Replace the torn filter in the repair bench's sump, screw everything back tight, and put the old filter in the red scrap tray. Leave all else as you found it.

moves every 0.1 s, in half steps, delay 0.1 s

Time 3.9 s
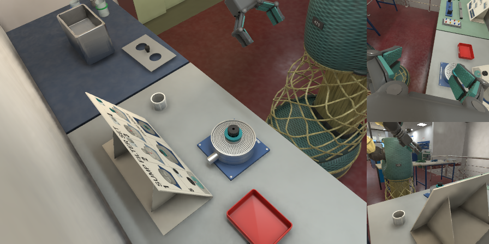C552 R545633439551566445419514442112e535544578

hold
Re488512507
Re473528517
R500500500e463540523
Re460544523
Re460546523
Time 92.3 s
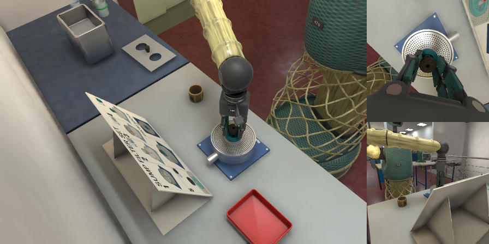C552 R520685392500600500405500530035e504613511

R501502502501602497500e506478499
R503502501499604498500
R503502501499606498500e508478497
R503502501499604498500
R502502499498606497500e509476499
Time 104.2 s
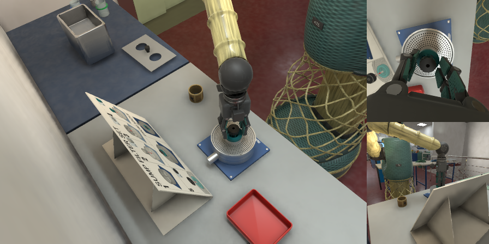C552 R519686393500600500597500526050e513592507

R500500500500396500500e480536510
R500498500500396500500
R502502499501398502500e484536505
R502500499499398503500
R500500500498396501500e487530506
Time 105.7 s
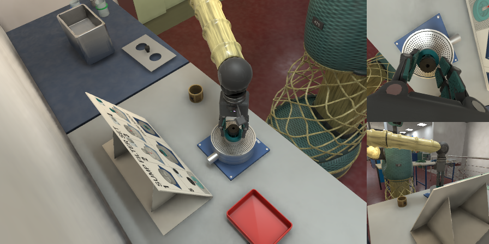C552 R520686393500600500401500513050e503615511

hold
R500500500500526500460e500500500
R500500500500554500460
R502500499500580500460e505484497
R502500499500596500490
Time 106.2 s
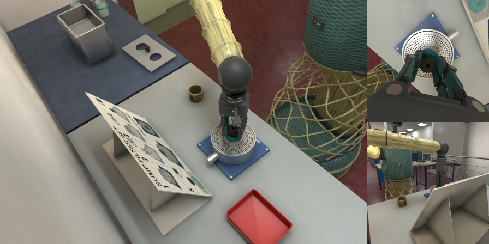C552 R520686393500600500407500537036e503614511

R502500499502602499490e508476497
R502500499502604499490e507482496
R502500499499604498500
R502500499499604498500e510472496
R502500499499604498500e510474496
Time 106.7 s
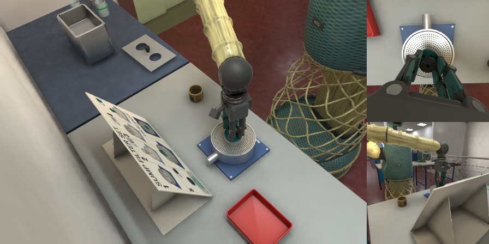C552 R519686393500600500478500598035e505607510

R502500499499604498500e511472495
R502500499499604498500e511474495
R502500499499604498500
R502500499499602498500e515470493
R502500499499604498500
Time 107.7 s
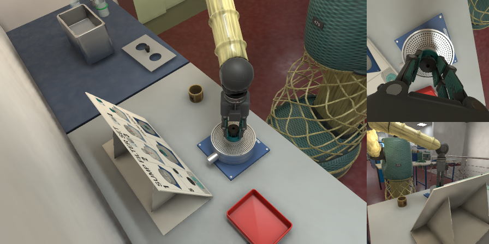C552 R519686393499600500598501479035e514589506

R501502497498608497500e526466489
R501502497498608497500e528466485
R502502499499610498500e533462484
R502502499499610498500
R502502499499610498500e539460480
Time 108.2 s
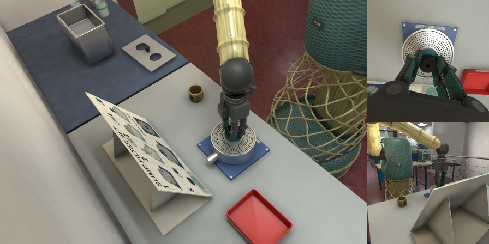C552 R519686393499600501532501405035e523579502

R502504499497608499500
R502504499497608499500e547462478
R502504499497604499500
R502504499500594500500e545470477
R502504499500570500500
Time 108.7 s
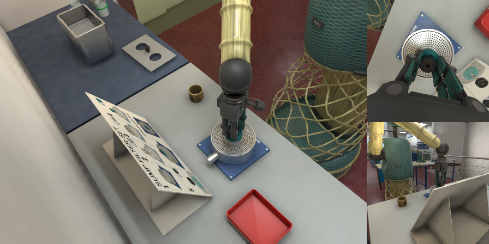C552 R519686393500600500438500422035e536568495

R502504499500534500500
hold
hold
R500500500500500500500
hold
hold
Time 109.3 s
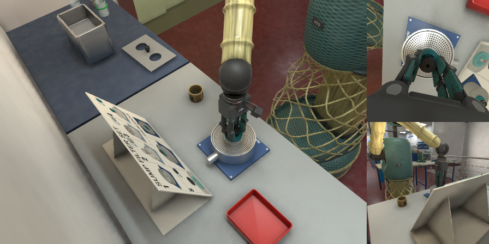C552 R519686393500600500421500439035e540565493

hold
R500500500500500500500
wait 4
R502502499498472501515
R502502499498444501500
R503502501498420501500e459526521
R501500502501400502500e449536527
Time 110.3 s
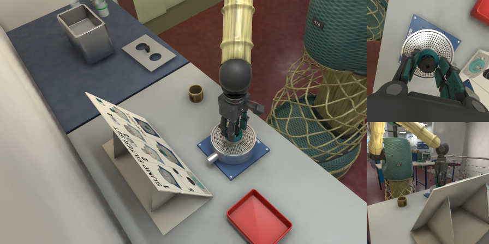C552 R520686392500600500435500424051e538566494

R500500500501392502500
R499500498498392501500e450542526
R502500499498392501500
R498500501500392500500e457544522
R500500500500392500500e458548519
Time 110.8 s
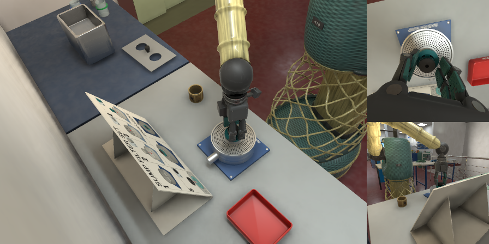C552 R520686392500600499528500404050e525577501

R500500500501392502500
R500500500499390503500e467542516
R502500499500392500500
R500502500500392500500e471544514
R498500501500392500500
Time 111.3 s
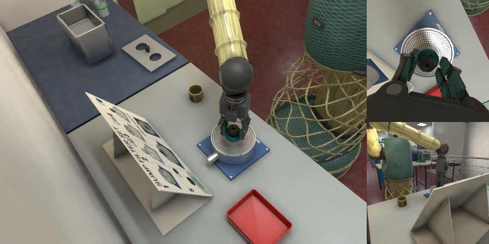C552 R520686392500600500597500475050e515588506

R501500502498394501500e477538512
R502498499499394503500e480538510
R500500500499394503500
R500500500500396500500e484532505
R500500500500396500500e484534505
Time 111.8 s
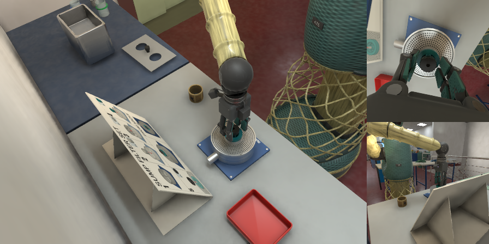C552 R519686392500600500573500569050e509598509

R500502500501396502500e486534504
R500500500499398503500
R502500499498398501500e489528505
R500500500500396500500e490528506
R500502500500396500500e490530504
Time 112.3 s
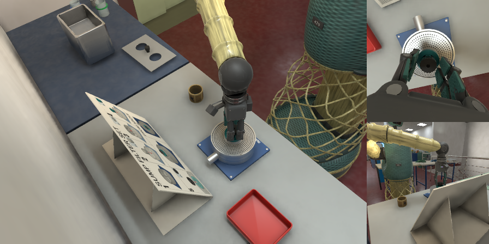C552 R520686392500600500484500599050e506607510

R500500500499396503500e492526503
R503498501499396503500
R501498502501400502500e494522501
R500500500500410500500
R499502498500432500500
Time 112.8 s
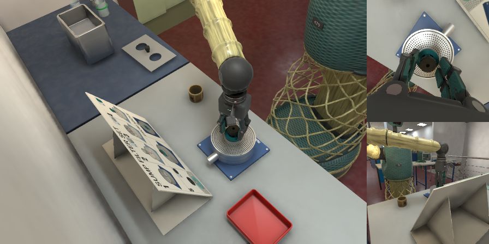C552 R520686393500600500409500542050e503613511

R500500500500466500500e499506498
hold
hold
hold
R500500500500526500460e500500500
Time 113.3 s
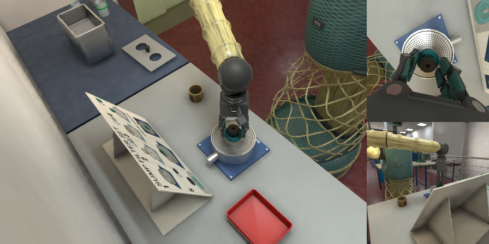C552 R520686393500600500401500511050e503615511

R500500500500554500460
R500500500500578500460e505484497
R500500500500594500490
R500500500502604499490e508474497
R502500499502604499490e508476495
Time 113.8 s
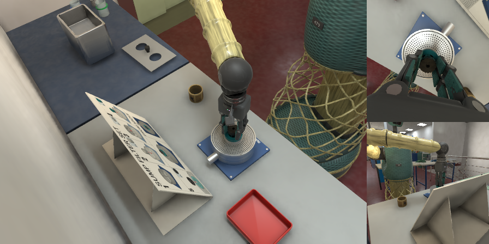C552 R520686393500600500421500561035e504612511

R502500499500604500500e508478497
R502500499499604498500
R502500499501604497500e510474496
R502500499501604497500e510476496
R502500499499604498500e511472495
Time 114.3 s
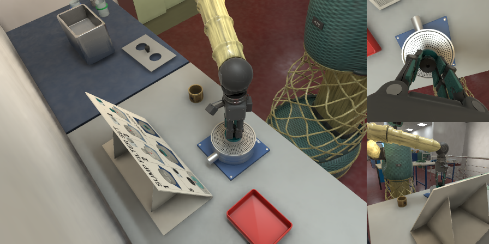C552 R519686393500600500508500600034e506605510

R502500499499604498500e511472495
R502500499501604497500
R502500499501604497500e515470493
R502500499501604497500
R502500499501602497500e518470491
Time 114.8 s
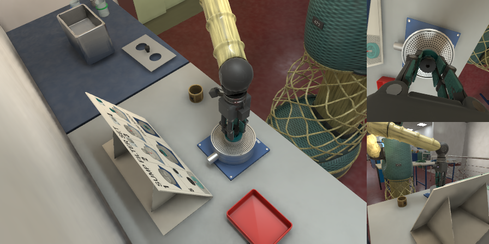C552 R519686393499600500588501548034e510596508

R502500499499604498500e518472491
R502500499499606498500
R502500499498608497500e523464488
R502500499498610497500
R502500499498610497500e528464488
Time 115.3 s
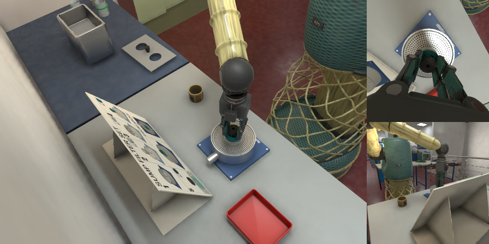C552 R519686393499600500588501452034e517586505

R502502499499608498500
R502502499498608497500e533464484
R502502499499608498500e534464483
R502502499499608498500
R502502499499610498500e545462477
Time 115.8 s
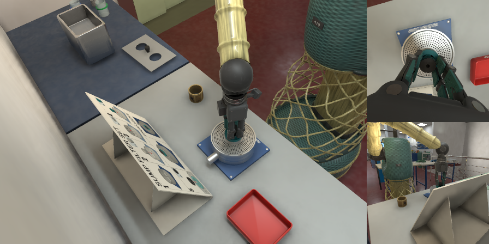C552 R519686393500600501504501400034e526575500

R502502499499606498500
R502502499500594500500e543470478
R502502499500572500500
R502502499500536500500
R502502499500510500500
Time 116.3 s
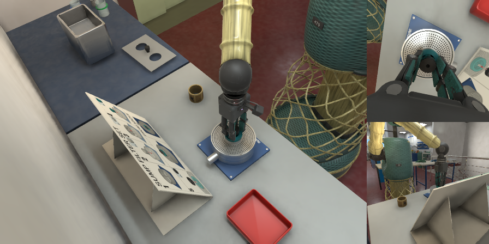C552 R519686393500600500424500435034e538566494

hold
hold
R502502499500474500516
R502502499500444500500e470518516
R502500499498418501500e457528525
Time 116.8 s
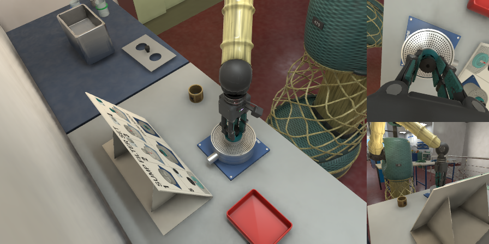C552 R519686393500600500425500433038e538566494

R498498501498400501500
R498500501500392500500e449542527
R500498500501390502500e449544527
R500500500501392502500
R500500500500390500500e459544521
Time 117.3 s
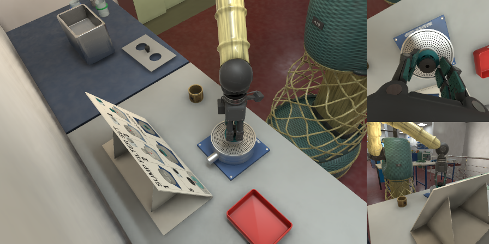C552 R520686392500600500507500400050e525576500

R500500500498392501500
R500500500498392501500e464544518
R500498500501392502500
R500500500501390502500e471544514
R500500500500392500500
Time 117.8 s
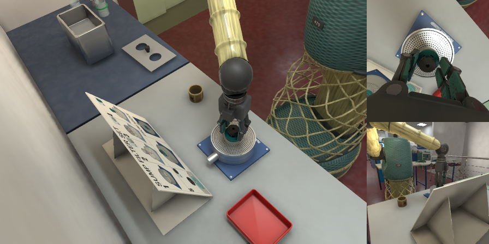C552 R520686393500600500590500456050e516587505

R500502500500392500500e474544511
R500500500498394501500
R502500499498396501500e482534509
R502500499501398502500e484534508
R500502500501396502500
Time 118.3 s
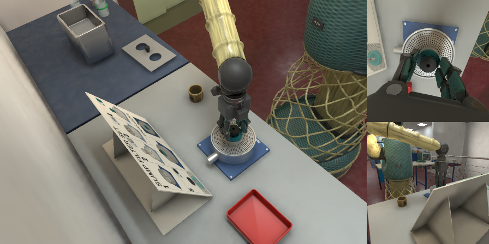C552 R520686392500600499585500552050e509598509

R500500500500396500500e487530506
R501498502498396501500e485532507
R500500500498398501500e487530506
R500500500501396502500e490528504
R500502500501396502500
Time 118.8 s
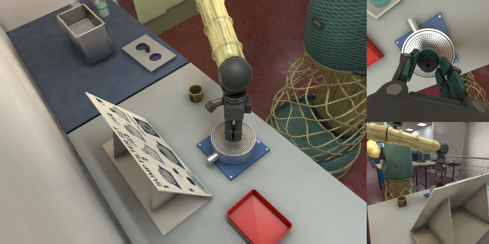C552 R520686393500600500504500600050e506606510

R500500500498396501500e490526504
R500498500498396501500e490528504
R500500500500396500500
R502502499501400502500e496520500
R502500499499410503500
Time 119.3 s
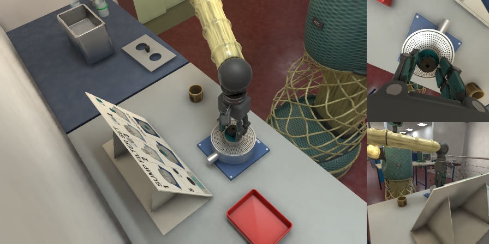C552 R519686393500600500418500557050e504613511

R500500500500432500500e496518500
R500498500500466500500
hold
hold
hold
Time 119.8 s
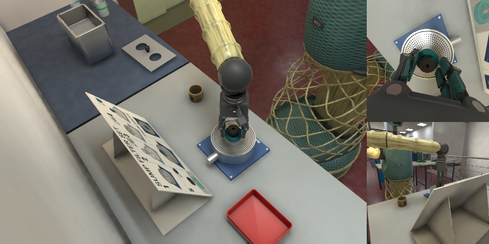C552 R519686392500600500401500511050e503616511

hold
R500500500500522500460
R500500500500548500460e502494499
R501500502500574500460
R501502502501594497500e504482500
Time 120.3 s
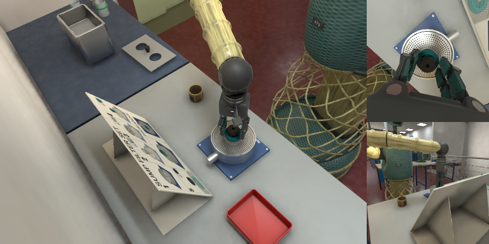C552 R520686392500600500407500536050e503615511

R502500499499600498500e506478499
R502500499500602500460e507480496
R500500500502604499500
R500500500501604497500e508476495
R500500500500604500500e510474496
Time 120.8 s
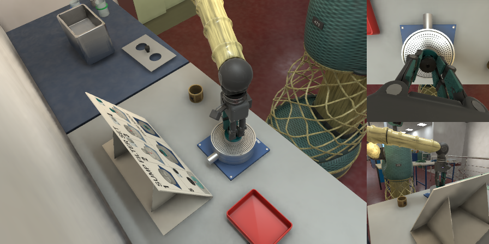C552 R520687393500600500475500597034e505609510

R502500499500604500500
R502500499499604498500e511472495
R502500499499604498500e510476496
R502500499499604498500
R502500499499604498500e513470494
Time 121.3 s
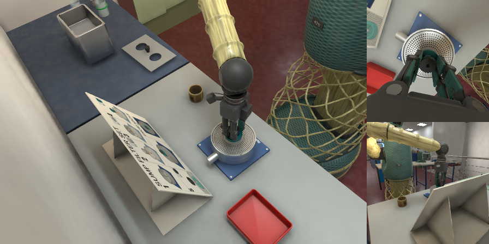C552 R520687393499600500567500574034e508601509

R502500499501602497500
R502500499499602498500e516470492
R502500499499606498500
R502500499498608497500e519468493
R502500499498608497500
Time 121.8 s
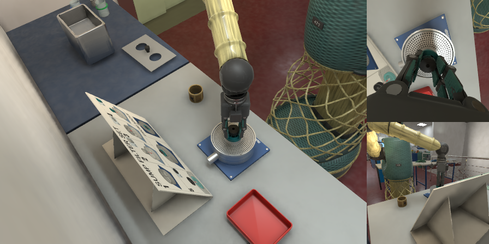C552 R519687393499600500599501485034e513592506

R502500499498608497500e522466491
R502500499498600497500
R502500499498578497500e516476492
R502500499498558497500
R502500499498552497500
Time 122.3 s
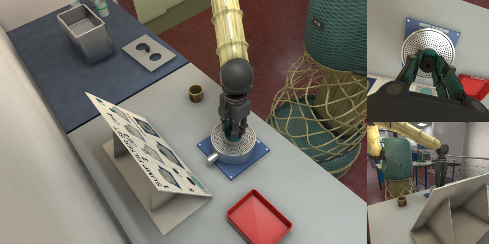C552 R519687393499600501552501414034e520582503

R502500499498552497500e512486497
R502500499497552499500
R502502499497552499500e511486495
R502502499497552499500
R502502499497552499500
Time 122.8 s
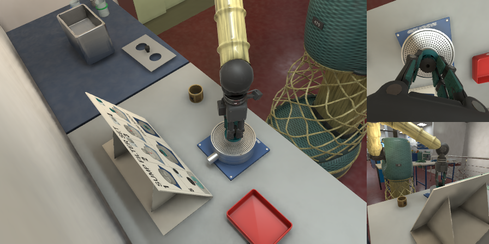C552 R519686393499600501505501400034e525577500

R502502499497552499500
R502502499497552499500e516484495
R502502499497552499500
R502502499497552499500
R502502499497552499500
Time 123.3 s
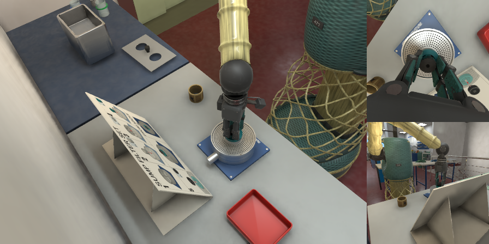C552 R519686393500600501456501410034e531572497

R502502499497552499500e521484492
R502502499497554499500
R502502499497546499500
R502502499497526499500
hold
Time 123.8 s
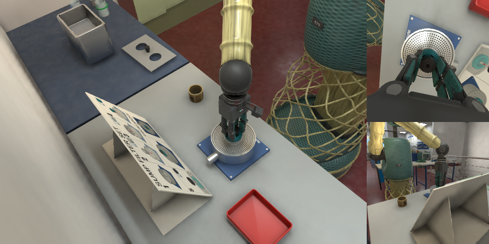C552 R519686393500600501423500437034e537567494

hold
R500500500500500500500
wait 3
R502500499498478501516
R503502498498450501500
R502500499498422501500e459528521
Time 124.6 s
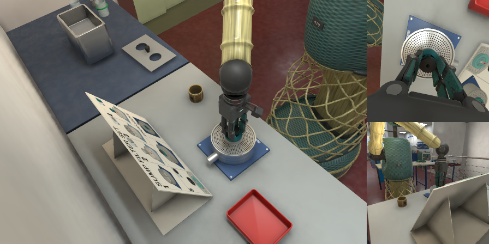C552 R519687393500600500426500433036e537567494

R500498500500404500500
R498500501500398500500e450540526
R500500500500396500500
R500500500500396500500e457542522
R500500500498396501500e459544521
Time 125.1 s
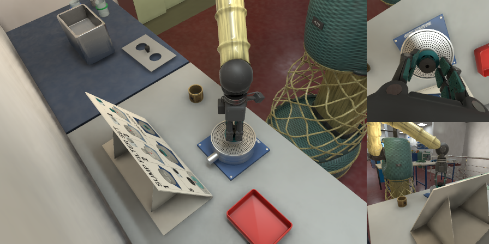C552 R520687392500600500503500400050e526576500

R500500500498406501500
R500500500500422500500e474532511
R502498499501454502500
hold
hold
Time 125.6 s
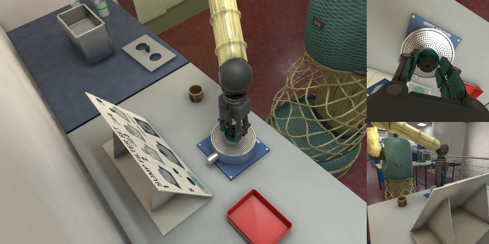C552 R520687392500600500571500430050e518585504

hold
R500500500500500500460
R500500500500500500460
R500500500500500500460
R502500499499500498463
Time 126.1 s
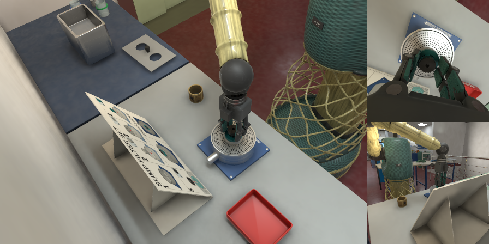C552 R519687392499600500571500430037e518584504

R502500499
hold
R502500499500510500500
R502500499500530500500e507492496
R503500498499548498500
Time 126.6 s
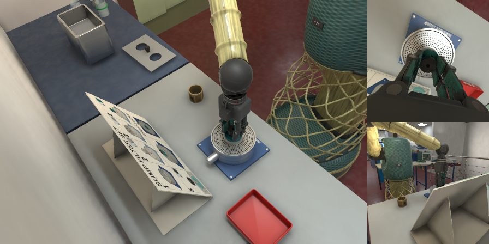C552 R519687393500600500568500427034e518584504

R503500498499554498500
R503500498500548500500
R502500499500496500500e498502501
hold
hold
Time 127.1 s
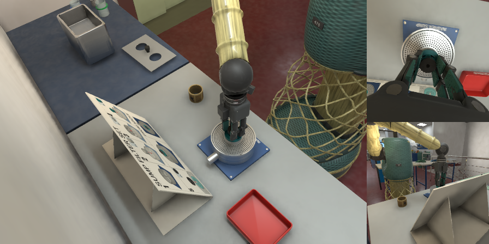C552 R519687393500600500550500413034e521581503

hold
hold
R500500500500500500500
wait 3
R500500500500500500538
hold
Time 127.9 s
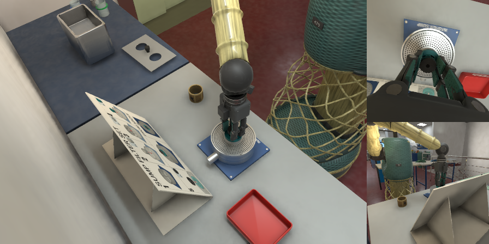C552 R519687393499600500550501414034e521581503

hold
hold
hold
R500486500500498500500
R502466499500496500500
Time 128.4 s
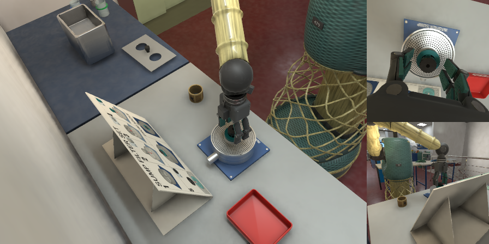C552 R519687393499600500550500414072e520581503

R496456512497480502500
R487462532494454509500e482482554
R479472549492434514500e471488570
R475486554493426516500e471492575
R476494553497422518500e473494574
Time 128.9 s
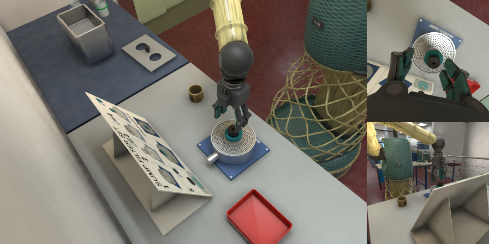C552 R517678399494600496575501434072e518577513

R479500553498420520500e473498571
R477502554499422522500e476498571
R476502555501422525500e481498571
R476502555503422527500e484498569
R476502555505424527500e487496570
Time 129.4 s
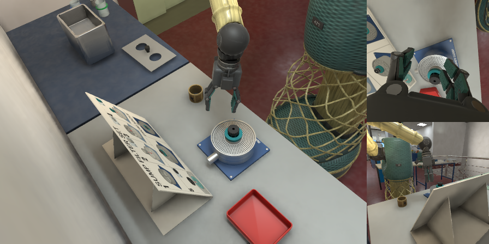C552 R510678414482597485598518502072e511576533

R476502555509426530500e489496566
R477502557510426531500e492496566
R477502554511426533500e496494566
R476502555514426534500e500490564
R476502555515428535500e503488562
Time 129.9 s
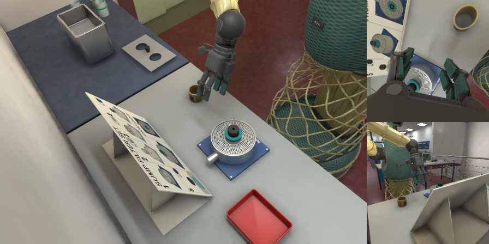C552 R504678429470592475564539566072e508575552

R477502554516430537500e507486560
R477504554520430539500e509486556
R477504554521432541500e512484554
R477508554523434540500e515484550
R477510554524436542500e514484545
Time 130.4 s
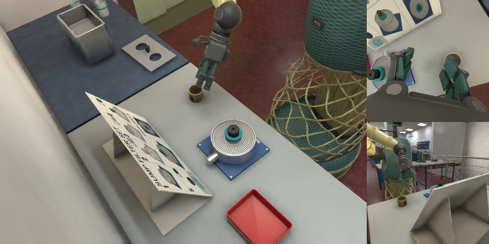C552 R497679444459584465493535593072e510571568

R479522553524440542500e509490537
R480536548523446540500e503502527
R484544536519460531500e493514516
R493540519510480515500e488520503
R497530507504494507500
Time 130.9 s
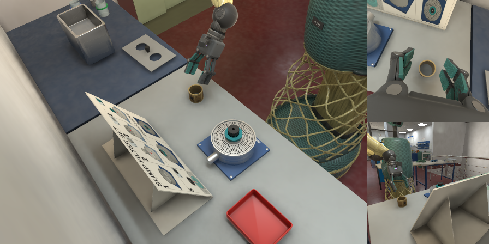C552 R492687457450576458438503578072e512571577

R500516500
R502506499
hold
R500502500
hold
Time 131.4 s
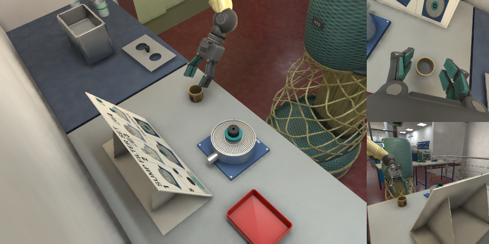C552 R491691458449575458436500577072e510573576

hold
R499502498
R493516493
R485532488
R484538486
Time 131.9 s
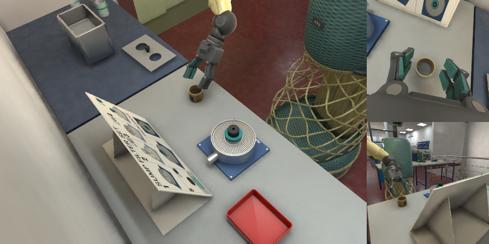C552 R490694457449575458436500577072e509575575

R488536489
R492524495
R497512499e490518504
R500504500e494512506
R500502500e498504504
